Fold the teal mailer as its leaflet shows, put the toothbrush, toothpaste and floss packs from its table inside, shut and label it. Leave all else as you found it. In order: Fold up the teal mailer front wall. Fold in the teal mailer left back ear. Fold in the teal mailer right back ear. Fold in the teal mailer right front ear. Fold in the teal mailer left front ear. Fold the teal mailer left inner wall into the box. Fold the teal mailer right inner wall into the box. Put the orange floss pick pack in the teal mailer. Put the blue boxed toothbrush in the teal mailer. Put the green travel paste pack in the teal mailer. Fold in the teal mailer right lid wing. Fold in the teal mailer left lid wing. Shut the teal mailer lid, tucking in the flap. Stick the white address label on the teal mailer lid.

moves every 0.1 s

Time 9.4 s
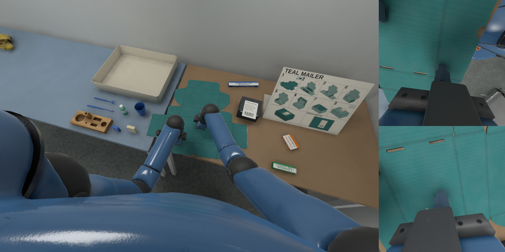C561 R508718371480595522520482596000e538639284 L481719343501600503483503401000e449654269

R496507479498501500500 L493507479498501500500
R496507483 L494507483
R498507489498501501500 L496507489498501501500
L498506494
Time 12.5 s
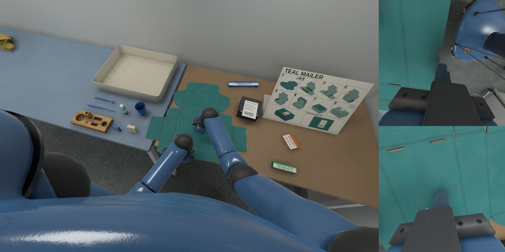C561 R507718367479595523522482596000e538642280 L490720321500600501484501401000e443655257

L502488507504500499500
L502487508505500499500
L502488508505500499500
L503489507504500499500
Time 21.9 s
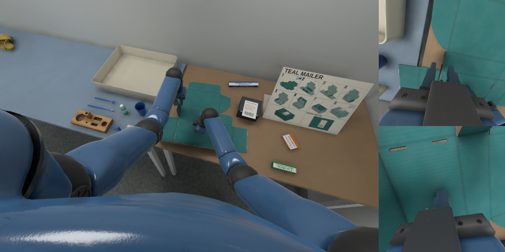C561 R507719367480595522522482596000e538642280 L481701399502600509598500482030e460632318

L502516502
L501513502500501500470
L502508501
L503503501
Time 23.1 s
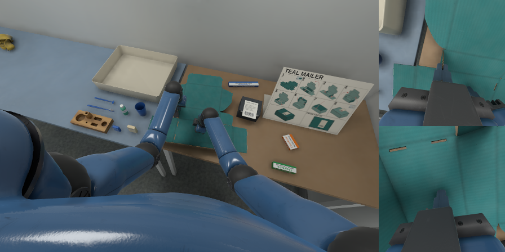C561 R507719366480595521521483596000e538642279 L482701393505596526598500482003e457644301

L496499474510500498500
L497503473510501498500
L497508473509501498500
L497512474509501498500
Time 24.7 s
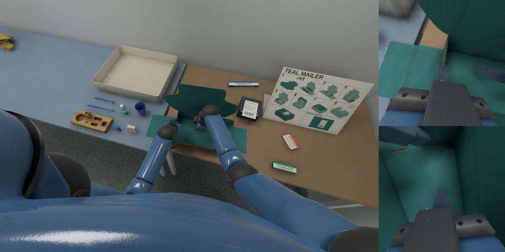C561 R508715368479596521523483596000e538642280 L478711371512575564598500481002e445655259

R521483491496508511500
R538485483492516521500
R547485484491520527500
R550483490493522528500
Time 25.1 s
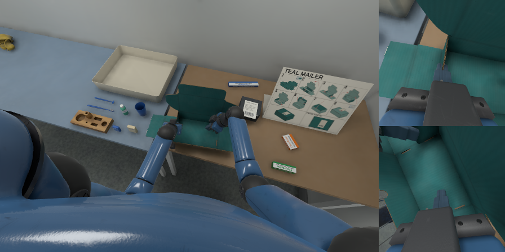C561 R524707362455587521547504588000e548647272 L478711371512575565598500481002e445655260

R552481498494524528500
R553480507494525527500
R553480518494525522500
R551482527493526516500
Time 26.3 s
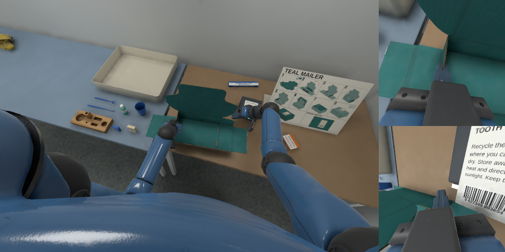C561 R559708380449578536584554502000e566636288 L478711371512575565598500482002e445655259

hold
hold
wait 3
R499502503
hold
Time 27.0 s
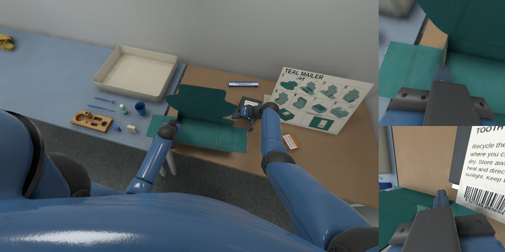C561 R559708381449578536584554502000e566635288 L478711371512575565598500482002e445655260

hold
hold
R499501487503501499500
R497501473505502497500
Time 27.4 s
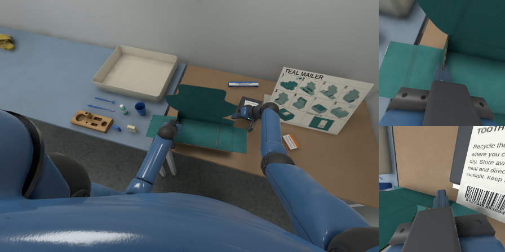C561 R559708379450578537585553503000e565638284 L478711371512575565598500481002e445655259

R491503465506503494500
R484503466507504491500
R476504471502505488500
R471503478497506487500
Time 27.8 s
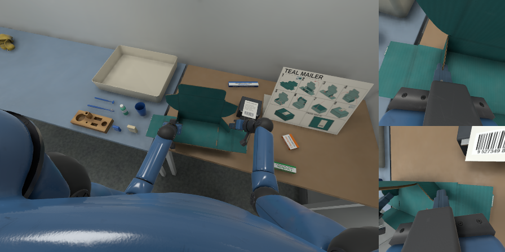C560 R553708366461580546590543502000e556651261 L478711372512575565598500482002e445655260

R468502487494506487500
R467502494493506488500
R468501502495505489500
R470501508497504491500
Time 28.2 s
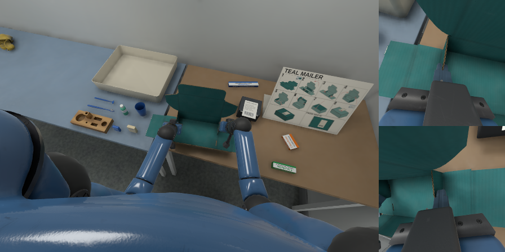C561 R538709361484590541597523489000e549652257 L478711371512575565598500482002e445655260

R472501515499503492500
R476501521500503492500
R482500527502503493500
R489499526503502494500
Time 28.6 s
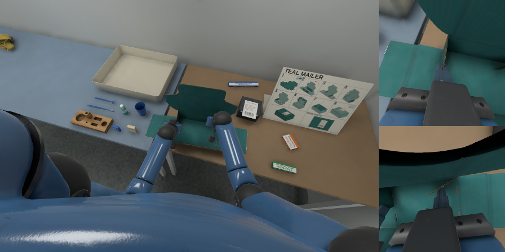C561 R528709369497591542598510484000e544649267 L478711371512575565598500482002e445655259

R499493504502500499500
R509486481501498503500 L500507500
R521479472498498505500 L500502501498501501500
R528474472495498506500 L500496502498502501500
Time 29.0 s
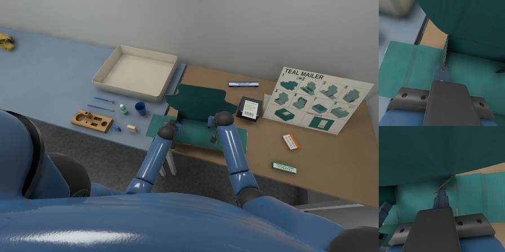C561 R531702364495590542598512485000e546651261 L478711371512576564598500481002e445655259

R521481463492498504500 L500495502
R511491450490499502500
R507497439488499501500
R507502432488499500500
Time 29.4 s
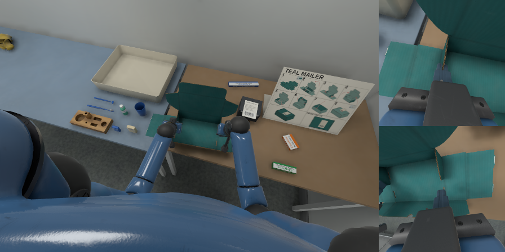C561 R537697346490594532598515485000e549654246 L478710371513577562598500480002e445655259

R510510432489499500500 L499506500
R513519440492500500500 L500512500
R516531470502501501500 L500509500
R518538502510501502500 L500508499
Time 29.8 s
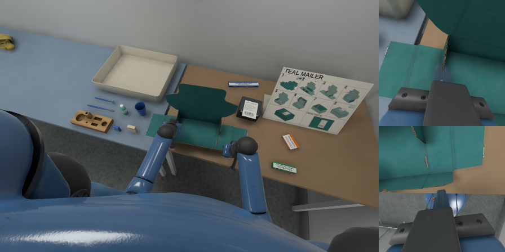C560 R543705321489597523598514484000e550654229 L478711372513576564598500480002e445655261

R515522520508501501500
R510501526501500500500
R505493527497500501500
R501493525496500501500
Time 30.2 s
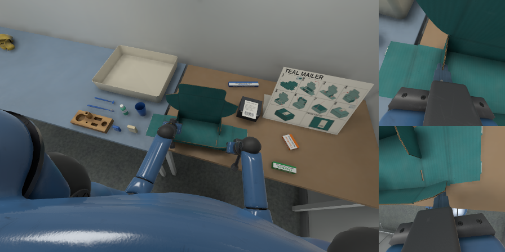C561 R547709330488595527597517484000e550655235 L478711372513576564598500480002e445655260

R494493528495500501500
R486492533494500501500
R477493530493500501500
R470495523493500501500
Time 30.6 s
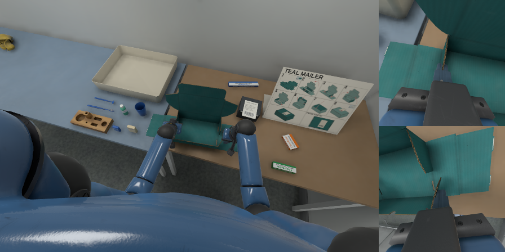C561 R543706341487597520597517483000e550653252 L478711372513576564598500480002e445655260

R468498514494500502500
R469500506494500502500
R469502496494500501500
R469503488495500501500
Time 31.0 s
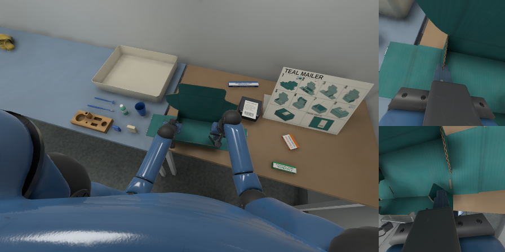C561 R528706345485598509597517481000e546651261 L478711372513576564598500480002e445655260

R474506481496500502500
R481507481496500501500
R496499495499500500500
R510489510502500500500
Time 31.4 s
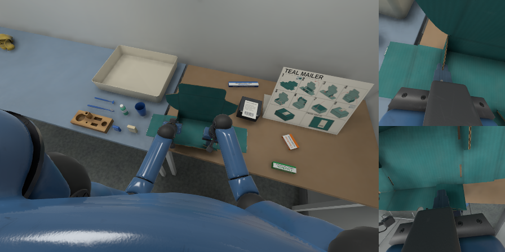C561 R520707339484599505597517480000e545651258 L478711372513576564598500480002e445655260

R523481513
R530476509
R528475501
R521478495501497500540
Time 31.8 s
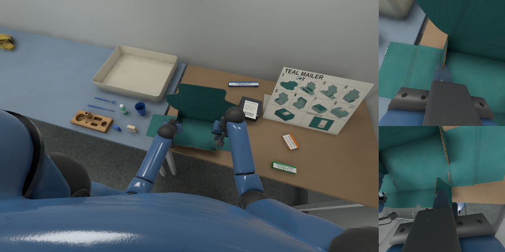C561 R531697342483598507597518481000e548651260 L478711372513576564598500480002e445655260

R511485497502485498540
R503491501502472496540
R501496504502465495540
R501500506503463494540
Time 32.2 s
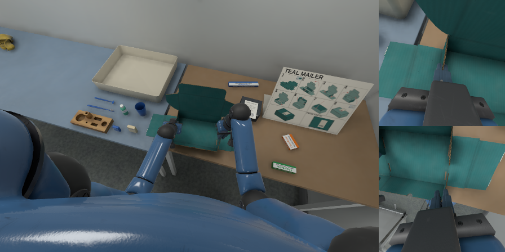C561 R535692341486599505598513517016e548651261 L478711372513576564598500480002e445655260

R502502506503462494540
R502503506502462494540
R502504506502462494537
R502504506501463495500
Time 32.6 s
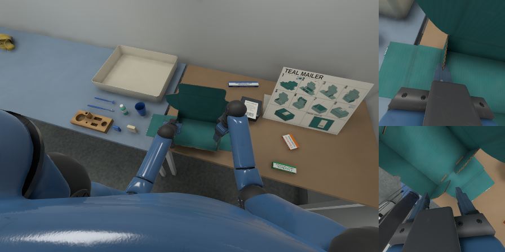C561 R535693343492600502577505563066e547650264 L478711372513576564598500480002e445655260

R502503506500467495500
R501503505500472496500
R501503504500478497500
R500502504500482498500
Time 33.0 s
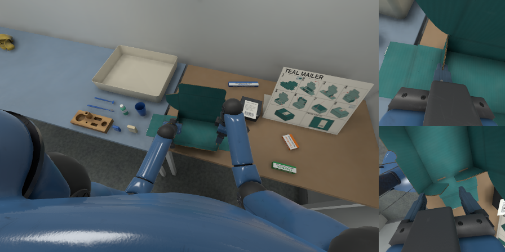C561 R536694345498600501540500592082e546649267 L478711372513576564598500480002e445655260

R500502504500485499500
R500502503500489499500
R500501502500494499500
hold
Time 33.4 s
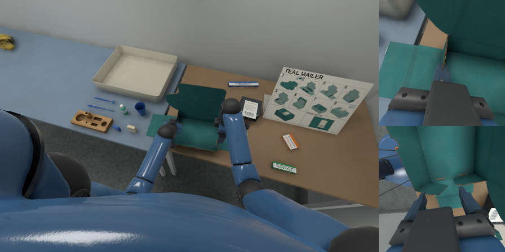C561 R536695346500600500520500598082e546648268 L478711372513576564598500480002e445655260

hold
R499508497
R499514494
R500513500
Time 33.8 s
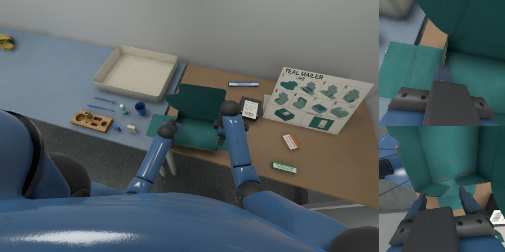C561 R536698344500600500520500598082e546649266 L478711372513576564598500480002e445655260

R501509509
R502505514
R503505515
R503506514
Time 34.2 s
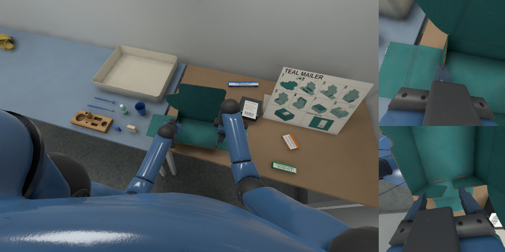C561 R537699349500600500520500598082e546647271 L478711372513576564598500480002e445655260

R502507514
R502508513
R502509512 L500507500498501500518
R502510508 L500502501
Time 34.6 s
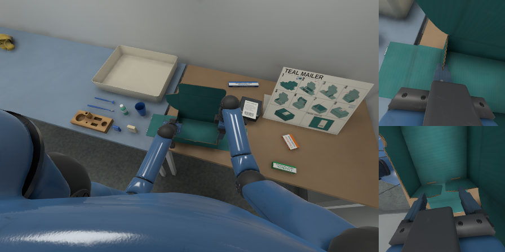C561 R538701355500600500520500598081e546645276 L478711372513576564598500480002e445655260

R501511503 L500497503
R500510500 L500495503
L500490502500500500500
L499475495
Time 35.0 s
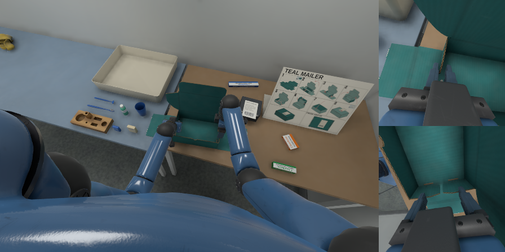C561 R538702356500600501520499598081e546644277 L478709373513577563598500480020e445655261

R500509497499500500513 L497462486498500500480
L486470470489500501500
L474486455480500501500
L467500445474501499500
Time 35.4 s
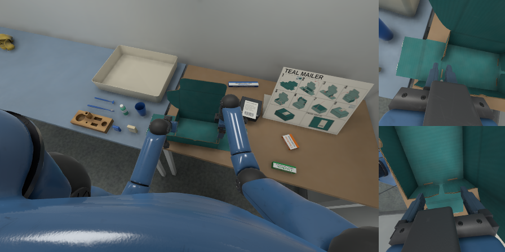C561 R538701357500600501520499598092e546644277 L472696360512585551598498480018e443654254

L464511443473503498500
L470527465481504495500
L479539492490504493500
L489528513495503496500
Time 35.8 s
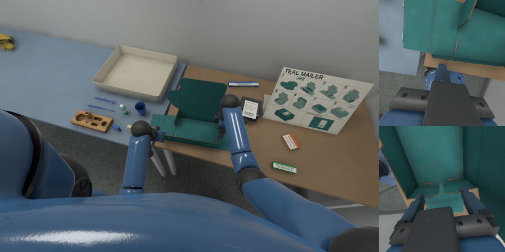C561 R538701357500600501520499598092e546644277 L460704345519595526596487477000e445654251

L499508525497501499500
L504499525496500501500
L508499522495500501500
L516498523495500501500
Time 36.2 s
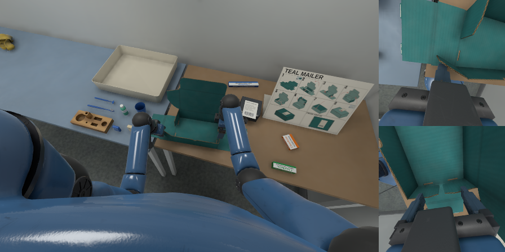C561 R538701357500600501520499598092e546644277 L460708354521596518596483476000e445655264

L524498525494500501500
L532499520493500501500
L536499512493500501500
L535500502494500501500
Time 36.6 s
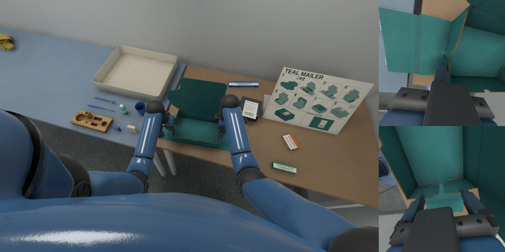C561 R538701357500600501520499598092e546644277 L473708362519598509596483478000e448653278

L531500494494500501500
L527501487494500501500
L524502481495500500500
L518502476495500500500
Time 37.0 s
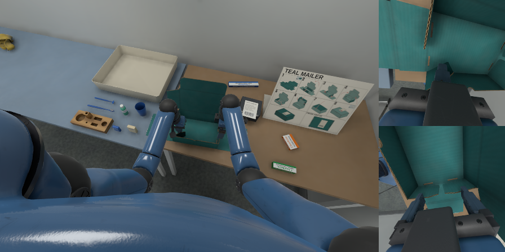C561 R538701357500600501520499598092e546644277 L485708356517598501596483479000e451652280

L511501476496500500500
L502498494499500500500
L494493515502500500500
L483486526
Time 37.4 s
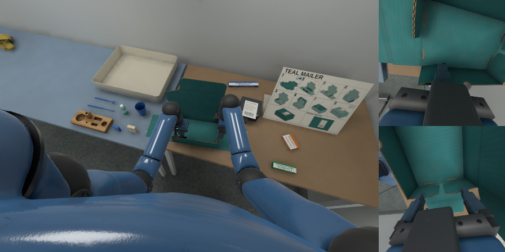C561 R538701357500600501520499598092e546644277 L487707352517599499596483480000e451653279

L476481527
L476479519
L476481511
L462495511500499502500
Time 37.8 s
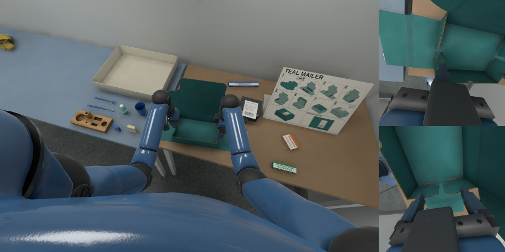C561 R538701357500600501520499598092e546644277 L476698361517598500596483480000e450651284

L447511516499499504500
L440524518498499505500
L440531519499500507500
L444533518500501508500
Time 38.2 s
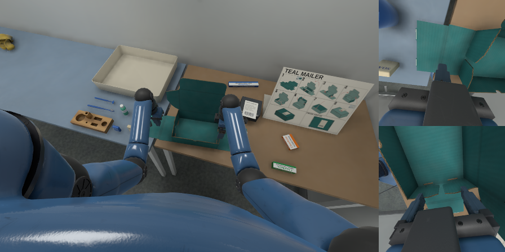C561 R538701357500600501520499598092e546644277 L451706369511599498598489481000e445649290

L451531515501501507500
L462524512501500506500
L475516509501500504500
L488508505
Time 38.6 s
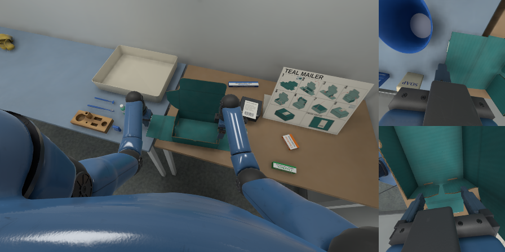C561 R538701357500600501520499598092e546644277 L434717374503600499598497480000e441647296

hold
L500501501500500501500
hold
L501502501
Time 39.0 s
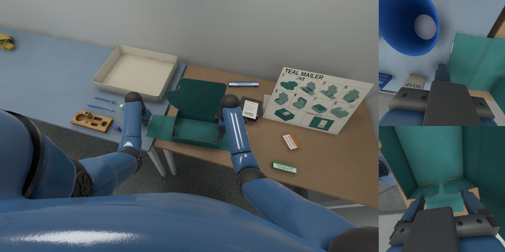C561 R538701357500600501520499598092e546644277 L433717374502600499598498480000e441647296

L501506499
L500510497500499500500
L499509498
L501506500
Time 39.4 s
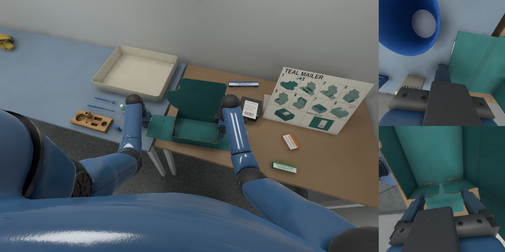C561 R538701357500600501520499598092e546644277 L433720373502600500598498481000e441647296

L505504501
L509503500
L510502500
L507500500
